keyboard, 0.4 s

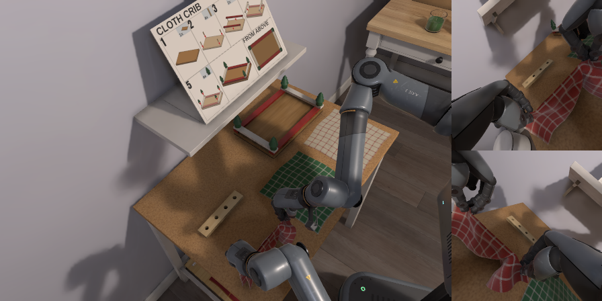R 94 938 494, 1 100 -1, -86 1 51, 0, tips 16 40 124, 24 50 125, 6 44 122, -14 43 56. L -27 940 353, 1 100 -1, 66 -1 -75, 0, tips 17 -43 123, 25 -59 124, 6 -55 124, -14 -43 56. Base. Camera 1058, -7 77 63, 100 9 0

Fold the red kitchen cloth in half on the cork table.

R> d3 r13 s2 L> d3 r13 s2
